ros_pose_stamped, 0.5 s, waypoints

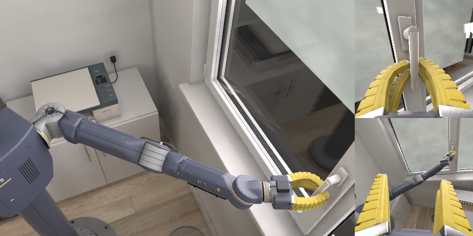R 423 -128 1578, 17 98 -7, 90 -18 -40, 110. L 1009 462 1394, 85 51 14, 51 -86 1, 9. Camera 892 -131 2269, -36 51 -78, 82 57 0
right_pose: {position: {x: 0.4229, y: -0.1276, z: 1.5781}, orientation: {x: -0.644, y: -0.347, z: -0.420, w: 0.537}}
right_gripper: {position: 0.1101}
left_pose: {position: {x: 1.0085, y: 0.4618, z: 1.3936}, orientation: {x: -0.631, y: -0.178, z: -0.729, w: 0.195}}
left_gripper: {position: 0.0092}

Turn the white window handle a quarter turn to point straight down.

right_pose: {position: {x: 0.4245, y: -0.1292, z: 1.5774}, orientation: {x: -0.644, y: -0.347, z: -0.420, w: 0.537}}
left_pose: {position: {x: 1.0206, y: 0.4423, z: 1.3904}, orientation: {x: -0.632, y: -0.172, z: -0.730, w: 0.194}}
left_gripper: {position: 0.0000}
